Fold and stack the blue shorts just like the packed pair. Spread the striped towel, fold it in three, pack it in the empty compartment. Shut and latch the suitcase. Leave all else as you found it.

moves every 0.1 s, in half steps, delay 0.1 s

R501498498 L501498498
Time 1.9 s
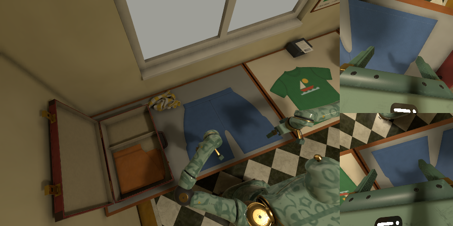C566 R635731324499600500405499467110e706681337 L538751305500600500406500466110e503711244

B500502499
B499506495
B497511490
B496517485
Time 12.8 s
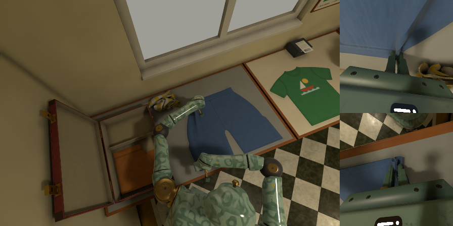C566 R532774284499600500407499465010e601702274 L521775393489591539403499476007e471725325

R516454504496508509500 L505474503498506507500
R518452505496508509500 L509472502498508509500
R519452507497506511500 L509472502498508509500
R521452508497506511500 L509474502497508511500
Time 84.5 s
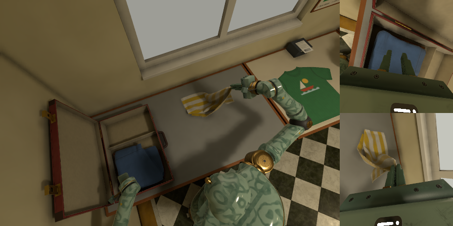C566 R573701384444566550475428565002e655710332 L421742257457590510458471586026e435710181

R433500494500492500500 B493491481
R430498490500492500500 B492490480
R427498491501492502500 B492490479
R424500491500492503500 B491490479
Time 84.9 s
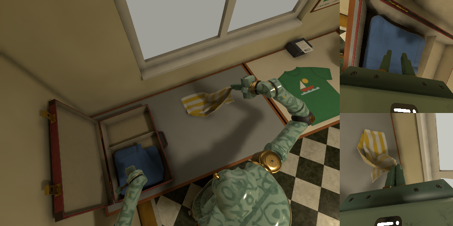C566 R573702384444566550474429565002e658708337 L429741266458590512463471588026e438710190

R419498489498492501500 B491489478
R419498490500490500500 B491489477
R417498490501490502500e442490542 B491489476
R414498489501490502500 B491488476
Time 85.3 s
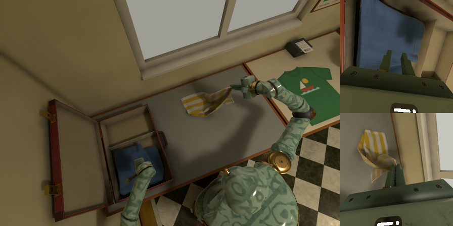C566 R573702384444566550474429565002e661707343 L438741277459590515469471590026e443710200

R412498487501490502500 B490488475
R411500489500490500500 B490488475
R413498489501490501500 B490488475
R412496488501490501500 B490488475
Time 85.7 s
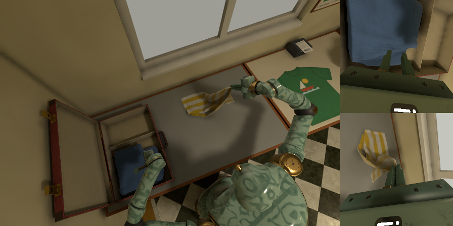C566 R573702384444566550474429565002e663705347 L450741288460590518476471592026e449710211

R412498489501490501500 B490488475
R412498488501490501500 B491488476
R413500488499490501500 B491488476
R417498488499492502500 B491489476
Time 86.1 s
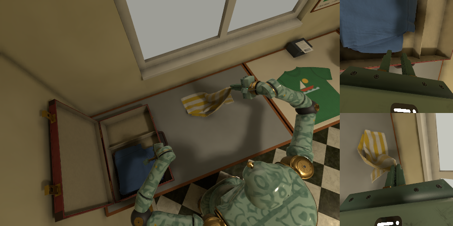C566 R573702385443566550474428565002e664704349 L462741298461590521482471594026e455710221

R421498488502492501500 B491489477
R422498488502492501500 B491490478
R425498492500492500500 B491490479
R429498491500492500500 B492490480
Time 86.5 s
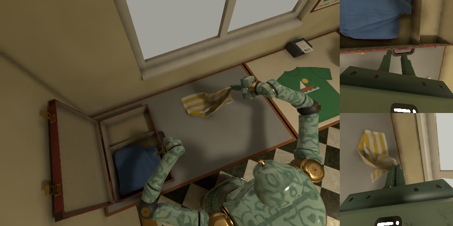C566 R573702384444566550475429565002e665702349 L474741307463590523489471595026e462710230

R433498490502492501500 B493490481
R437498492500492503500 B493491482
R442498492500492503500 B493492483
R448498491502494501500 B494493485
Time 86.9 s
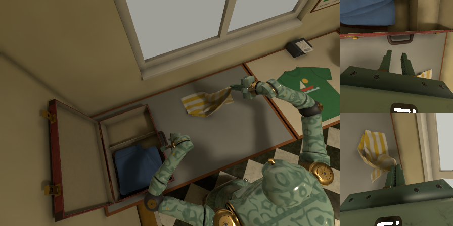C566 R573702385443566550475429565002e666701347 L484742313464590525494471595026e468710238

R452498492500496500500 B495494486
R456498495500496500500 B495494488
R463498495500496500500 B496495490
R471496494502496501500 B497496491
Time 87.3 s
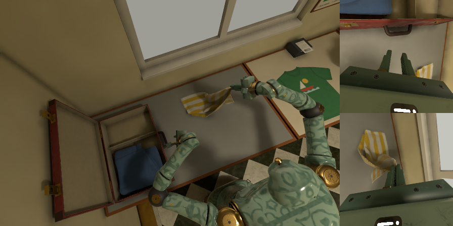C566 R573702384444566550474429565002e666700345 L492742317465590527498471596026e473710243

R474498496 B497496492
R480500498500498500500 B498497494
R489498496 B499498496
R493498496
